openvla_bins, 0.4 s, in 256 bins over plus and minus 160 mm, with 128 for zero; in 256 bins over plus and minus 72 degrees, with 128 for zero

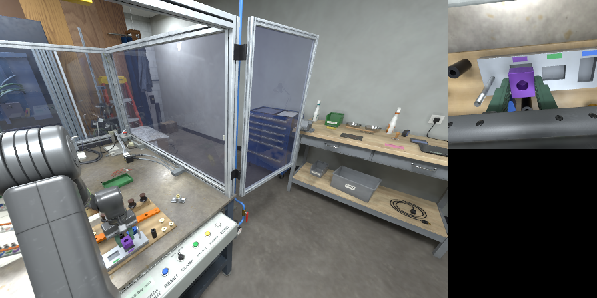R -407 380 700, 0 91 42, -67 31 -67, 35. Base. Camera 707, 0 -91 -42

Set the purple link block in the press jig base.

128 134 131 128 128 128 58 128 128 128
